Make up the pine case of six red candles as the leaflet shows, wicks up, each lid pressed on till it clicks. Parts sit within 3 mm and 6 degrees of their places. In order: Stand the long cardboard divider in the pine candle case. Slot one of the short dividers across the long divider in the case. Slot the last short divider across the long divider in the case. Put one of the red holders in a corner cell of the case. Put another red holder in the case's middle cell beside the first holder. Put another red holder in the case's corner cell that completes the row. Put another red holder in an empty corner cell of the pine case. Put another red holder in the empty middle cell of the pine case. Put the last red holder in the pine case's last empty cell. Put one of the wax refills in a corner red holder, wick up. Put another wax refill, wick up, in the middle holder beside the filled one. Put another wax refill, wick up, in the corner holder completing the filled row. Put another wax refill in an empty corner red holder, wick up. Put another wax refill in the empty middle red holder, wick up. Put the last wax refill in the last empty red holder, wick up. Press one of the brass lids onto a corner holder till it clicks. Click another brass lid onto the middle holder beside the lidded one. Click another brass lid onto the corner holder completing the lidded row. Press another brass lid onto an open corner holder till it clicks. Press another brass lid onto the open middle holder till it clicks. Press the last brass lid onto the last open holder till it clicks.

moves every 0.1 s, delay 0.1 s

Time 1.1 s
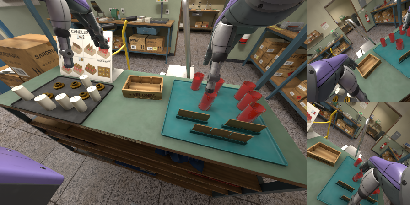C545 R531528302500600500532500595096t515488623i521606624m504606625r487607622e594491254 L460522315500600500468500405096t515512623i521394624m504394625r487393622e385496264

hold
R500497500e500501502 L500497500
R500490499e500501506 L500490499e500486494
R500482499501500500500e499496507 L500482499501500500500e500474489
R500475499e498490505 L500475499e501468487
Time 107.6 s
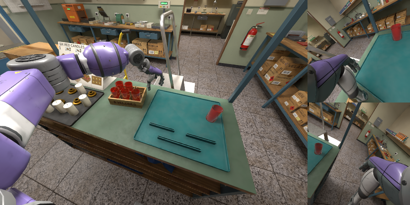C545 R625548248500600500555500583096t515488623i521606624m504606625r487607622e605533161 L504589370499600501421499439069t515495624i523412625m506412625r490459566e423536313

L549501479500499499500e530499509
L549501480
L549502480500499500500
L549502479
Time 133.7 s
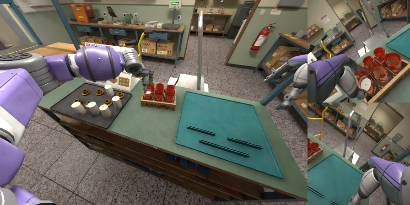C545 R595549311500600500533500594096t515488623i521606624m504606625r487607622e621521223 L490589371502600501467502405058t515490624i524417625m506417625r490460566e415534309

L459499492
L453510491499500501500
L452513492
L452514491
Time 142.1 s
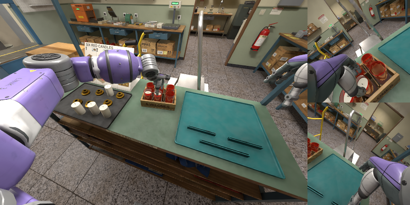C545 R595548311500600500533500594096t515488623i521606624m504606625r487607622e621521223 L507595368502600500468500405047t514485624i524423626m506423625r489458557e429536315

Lt501505500i500494500r501502508
hold
Lr500500504
hold
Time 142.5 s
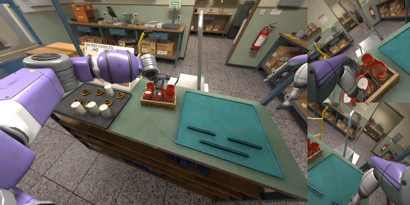C545 R595548311500600500533500594096t515488623i521606624m504606625r487607622e621521223 L507595368502600500468500405058t515490624i524417626m506417625r490460564e429536315

L500494500
L500483500
L492476497
L477476493
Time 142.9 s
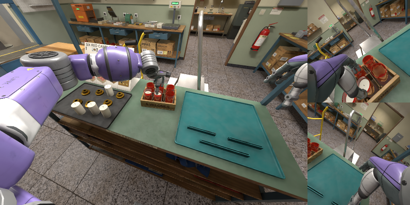C545 R595548311500600500533500594096t515488623i521606624m504606625r487607622e621521223 L507590368502600500468500405058t515490624i524417626m506417625r490460566e429535315

L462485489
L453497486
L449507484500500501500e454498474
L449509484
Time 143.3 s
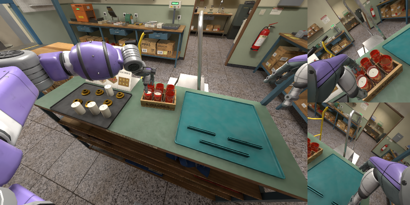C545 R595548311500600500533500595096t515488623i521606624m504606625r487607622e621521223 L490586363502600500468501405059t515490624i524417626m506417625r490460566e415532309

L448509484
L449510484
L447509484
L448509484
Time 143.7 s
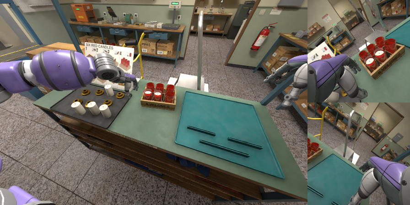C545 R595548311500600500533500595096t515488623i521606624m504606625r487607622e621521223 L468590356501600501468501405059t515490624i524417626m506417625r490460566e397532295

L447510483
L449509484
L451509485
L453509485500500501500
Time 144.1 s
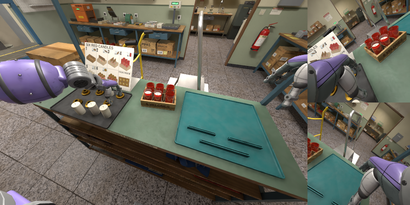C545 R595548311500600500533500595096t515488623i521606624m504606625r487607622e621521223 L445594349501600500468501405059t515490624i524417626m506417625r490460566e384531277

L462510488
L475510493
L486509496
L494505499
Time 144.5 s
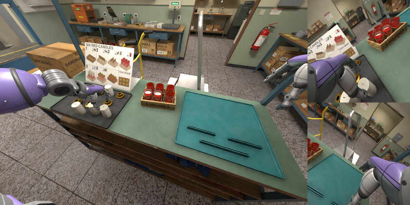C545 R595548311500600500533500594096t515488623i521606624m504606625r487607622e621521223 L431598345500600501467501405059t515490624i524417626m506417625r490460566e378529265

L498502500
L500501500
hold
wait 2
L500506500
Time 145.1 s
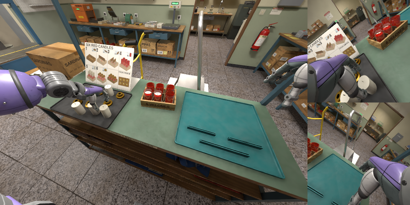C545 R595548311500600500533500594096t515488623i521606624m504606625r487607622e621521223 L429599344500600500468500405059t515490624i524417626m506417625r490460566e378529264

L499512500
L499514500499500500500
L500513500
L500509500
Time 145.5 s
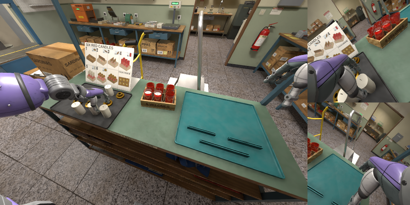C545 R595548311500600500533500595096t515488623i521606624m504606625r487607622e621521223 L429603344500600500468500405059t515490624i524417626m506417625r490460566e378529265

L500505500
L500502500
hold
hold
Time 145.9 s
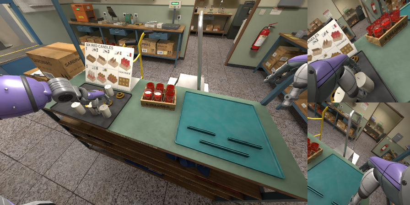C545 R595548311500600500533500595096t515488623i521606624m504606625r487607622e621521223 L429606344500600500468499405059t515490624i524417626m506417625r490460566e379529266

L500500500t500497500i500503500m500503500
Lt500495500i500505500m500505500
Lt500495500
Lt500495500i500505500m500505500
Lt500496500i500505500m500505500
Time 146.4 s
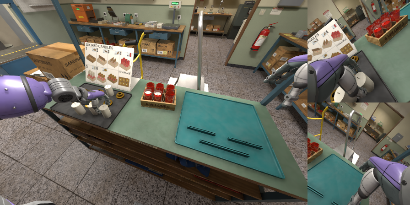C545 R595548311500600500533500594096t515488623i521606624m504606625r487607622e621521223 L429606344500600500468500405050t515486624i524421626m506421625r490460566e379529266

Lt500496500i500505500m500505500
Lt500496500i500506500m500505500
Lt500496500i500506500m500505500
Lt500501500i500501500m500505500
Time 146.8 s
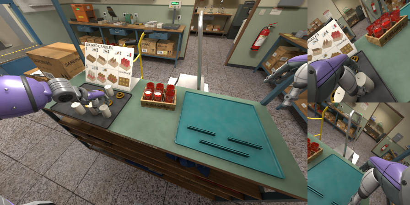C545 R595548311500600500533500594096t515488623i521606624m504606625r487607622e621521223 L429606344500600500468500405041t515482625i524427626m506427625r490460566e379529266

Lt500495499i499502499m500501499
Lt500489498i499504499m500502499r500500498
Lt501486498i499505499m500503499r500500497
Lt501491499m500503499
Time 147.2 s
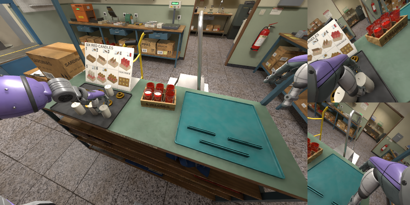C545 R595548311500600500533500594096t515488623i521606624m504606625r487607622e621521223 L429606344500600500468500405039t515482624i524427625m506427625r490460565e379529266

Lt501491499i500506499m500505499r500500497
L500498500t501491499r500500497
L501491500t501490499
L504482501t501489498i499506499r500500497
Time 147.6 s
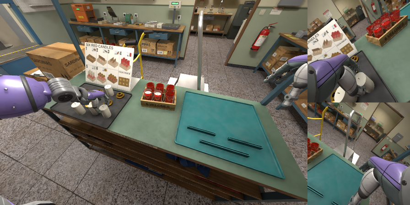C545 R595548311500600500533500594096t515488623i521606624m504606625r487607622e621521223 L429605344500600499468499405039t515481624i524428625m506428625r490460561e379529266

L514475503
L526471506t501488498r500499497
L538475509t501487498i499507499m500506498
L544480510
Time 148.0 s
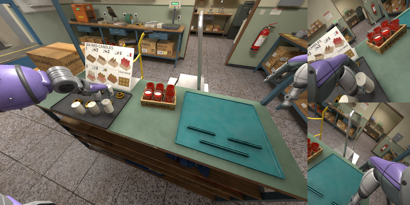C545 R595548311500600500533500594096t515488623i521606624m504606625r487607622e621521223 L437594346500600500468500405038t515481624i524427625m506428625r490459558e379529268

L548482511r500499499
L548483511e520500537
L547483510
L547481511r500499499
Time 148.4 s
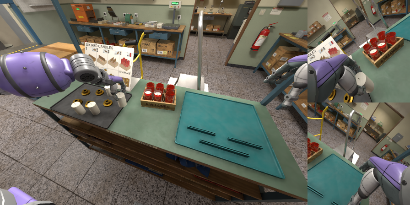C545 R595548311500600500533500594096t515488623i521606624m504606625r487607622e621521223 L458587351500600500468500405038t515481624i524428626m506428625r490458556e387531282

L547484511
L548484511
L549485511
L550487511e539495531
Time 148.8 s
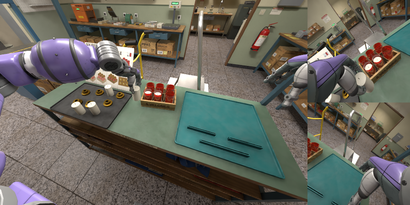C545 R595548311500600500533500594096t515488623i521606624m504606625r487607622e621521223 L479580355500600499468499405038t515481624i524428626m506428625r490457556e400530298

L550492511e542494528
L549495511e542497524
L551497511e545499522
L550499511e547500519
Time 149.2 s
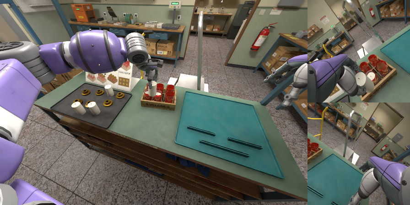C545 R595549311500600500533500594096t515488623i521606624m504606625r487607622e621521223 L503576361500600499468499405038t515481624i524428626m506428625r490457556e423528313

L546499511e544499514
L543500509e541500510
L530504506e529502506
L519505504
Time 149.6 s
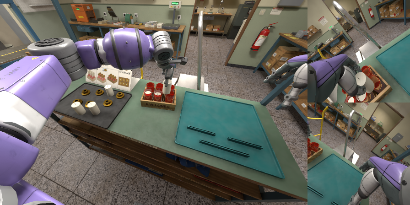C545 R595549311500600500533500594096t515488623i521606624m504606625r487607622e621521223 L520577364500600499468499405038t515481624i524428626m506428625r490457556e438528318

L508504503501500499500
L503502501
hold
L500500500
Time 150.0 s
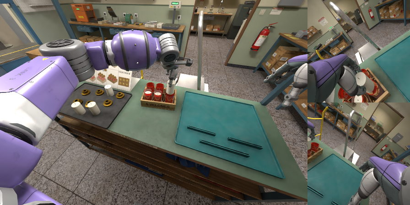C545 R595548311500600500533500595096t515488623i521606624m504606625r487607622e621521223 L524578365500600500468500405038t515481624i524428626m506428625r490457556e443529318

hold
hold
L500503500
L501508500
L501511500
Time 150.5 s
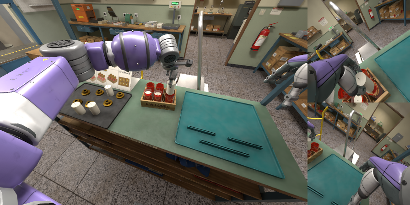C545 R595548311500600500533500594096t515488623i521606624m504606625r487607622e621521223 L524579366500600500468500405038t515481624i524428626m506428625r490457556e443529318

L500511499
L500516499
L500521500
L500523500
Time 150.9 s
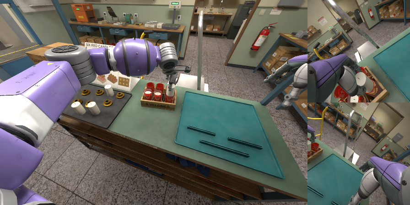C545 R595548311500600500533500594096t515488623i521606624m504606625r487607622e621521223 L524586365500600500468500405038t515481624i524428626m506428625r490457556e443532318

L500522500
L500516500
L500511500
L500505500500500499500e500499500
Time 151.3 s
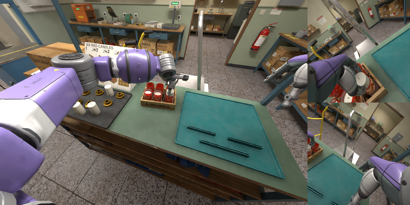C545 R595548311500600500533500594096t515488623i521606624m504606625r487607622e621521223 L524594365500600500468500405038t515481624i524428626m506428625r490457556e443537318

L500502500
L500500500
hold
hold
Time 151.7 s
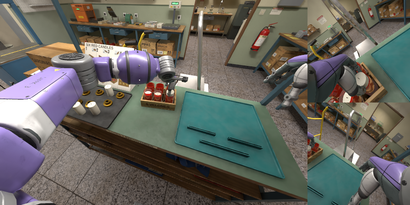C545 R595549311500600500533500594096t515488623i521606624m504606625r487607622e621521223 L524595365501600500468500405038t515481624i524428626m506428625r490457556e443537318

hold
L500500500t501493499i500504499m500503499
Lt499500500i500501500m500501500
Lt500501500i500499500m500499500
Lt500501500i500498500m500498500
Lt500501500i500497500m500497500
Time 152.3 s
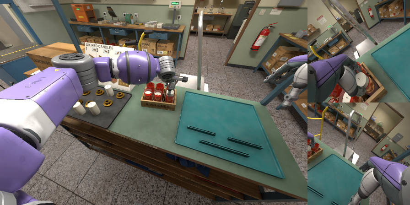C545 R595549311500600500533500594096t515488623i521606624m504606625r487607622e621521223 L524595365501600500468500405041t515483625i524427626m506427625r490457556e443537318

Lt500502500i500497500m500497500
Lt500508500i500491500m500491500r500502504
Lt500506500r500501505
Lr500501505
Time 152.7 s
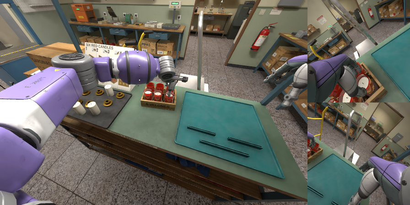C545 R595549311500600500533500594096t515488623i521606624m504606625r487607622e621521223 L524595365501600500468500405052t515487625i524420626m507421625r490458557e443537318

Lr500501506
Lr500501505
Li499500500r500501504
L500494500
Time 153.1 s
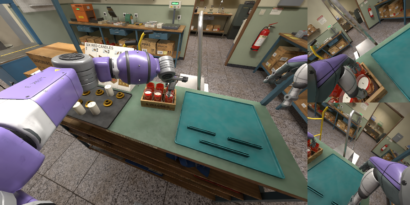C545 R595549311500600500533500594096t515488623i521606624m504606625r487607622e621521223 L524595365501600500468500405058t515490625i524417626m507417625r490460564e443537318

L500483500r500500501
L492475502
L477475506
L462484509
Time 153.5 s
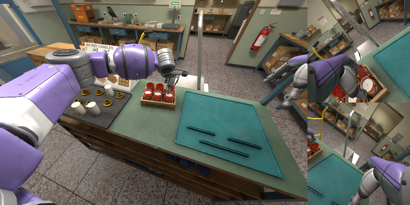C545 R595549311500600500533500595096t515488623i521606624m504606625r487607622e620521223 L521588366501600500468500405058t515490625i523417626m507417625r490460566e442535318

L452495513e462495491
L448505513e462498489
L448507513500500501500
R500500500 L447507514
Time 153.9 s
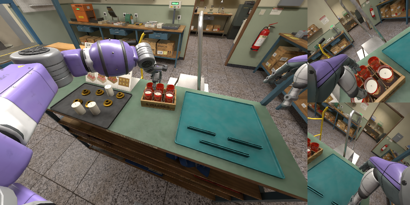C545 R595549311500600500533500594096t515488623i521606624m504606625r487607622e621521223 L498587372501600500468500405058t515490625i523417626m507417625r490460566e423533313

L446506514
L445507514
L446507514e473499484
L447507514e477498485
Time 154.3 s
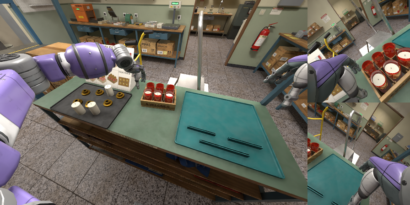C545 R594548311500600500533500595096t515488623i521606624m504606625r487607622e621521223 L477589377500600500467500405058t515490625i523417626m507417625r490460566e412534307

L447506514e480499486
L446507514
L447507513
L447507513
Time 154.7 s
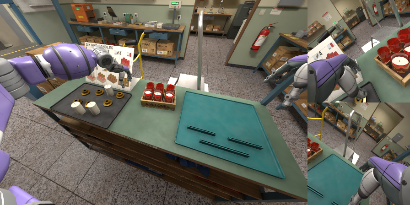C545 R594548311500600500533500595096t515488623i521606624m504606625r487607622e621521223 L454592383500600500467500405058t515490625i523417626m507417625r490460566e403533301

L447507514
L449507513
L451507513500500501500
L460508510
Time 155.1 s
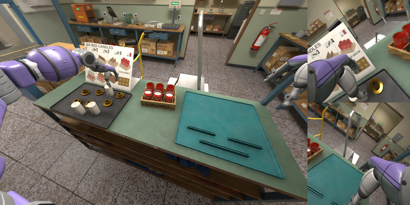C545 R594548311500600500533500595096t515488623i521606624m504606625r487607622e621521223 L429595390500600500467500405058t515490625i523417626m507417625r490460566e399535297

L474510507
L487508504
L494504502
L498502500
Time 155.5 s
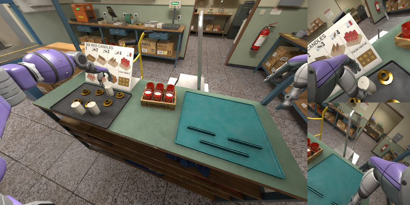C545 R594548311500600500533500594096t515488623i521606624m504606625r487607622e621521223 L421598392500600500467500405058t515490625i523417626m507417625r490460566e400537297

L500501500e500496499
hold
hold
hold
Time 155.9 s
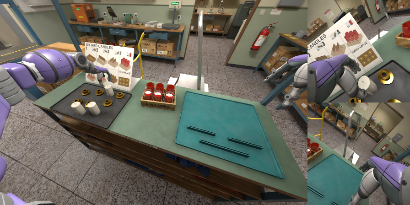C545 R594548311500600500533500594096t515488623i521606624m504606625r487607622e621521223 L421598392500600500467500405058t515490625i523417626m507417625r490460566e400536298

hold
L500507500
L499513500
L499515500
L500512500
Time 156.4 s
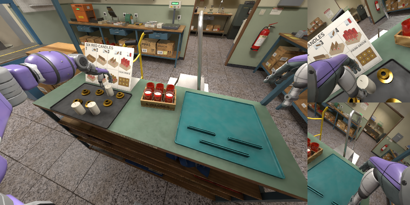C545 R594548311500600500533500595096t515488623i521606624m504606625r487607622e621521223 L421602392500600500467500405058t515490625i523417626m507417625r490460566e400538298

L500509499
L500505500
L500502501
L500501500
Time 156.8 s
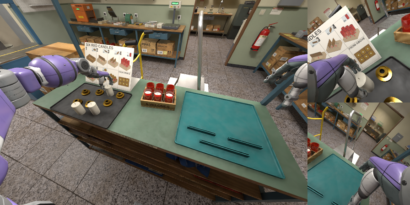C545 R594548311500600500533500595096t515488623i521606624m504606625r487607622e621521223 L421605392500600500467500405058t515490625i523417626m507417625r490460566e401539298

hold
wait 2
Lt500495500i500505500m500505500
hold
Lm500505500
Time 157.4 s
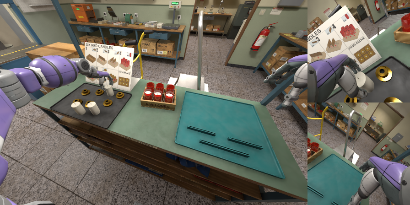C545 R594548311500600500533500594096t515488623i521606624m504606625r487607622e621521223 L421606392500600500467500405056t515489625i523418626m507418625r490460566e401539298

Lt500496500i500505500m500505500
Lt500496500i500505500m500505500
Lt500496500i500505500m500505500
Lt500496500i500506500m500505500
